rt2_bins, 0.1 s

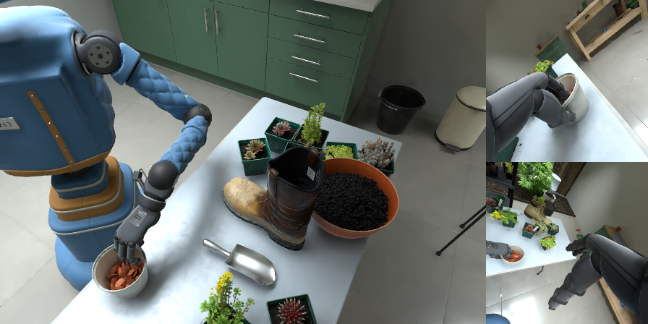R 431 31 492, 0 0 -100, 100 0 0, 96, tips 17 -13 122, 29 106 123, 6 107 125, -18 107 121. L 529 246 63, 17 -17 -97, -69 68 -24, 13, tips 17 -31 124, 25 -61 125, 6 -60 125, -14 -59 121. Camera 989 428 823, -67 16 -73, 25 97 -1

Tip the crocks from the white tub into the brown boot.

0 128 128 128 128 128 128 0 128 128 128 128 128 128 128 128 128 128 128 128 128 128 128 128 128 128 241 128 127 128 128 130 128 128 129 128 128 130 128
